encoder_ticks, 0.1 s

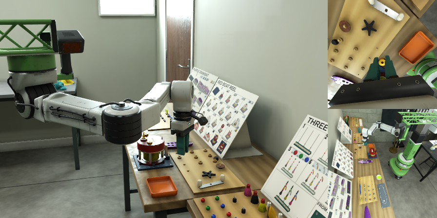R joints 61 87 -88 117 89 -93 -73, 812 -91 101, 0 0 -100, -78 -63 0, 19. Torso joints 321. Base. Camera 372 -1070 564, 34 90 -27, 94 -35 -1
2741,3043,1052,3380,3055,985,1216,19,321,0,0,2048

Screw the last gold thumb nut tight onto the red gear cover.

2704,3054,1074,3407,3082,974,962,0,321,0,0,2048
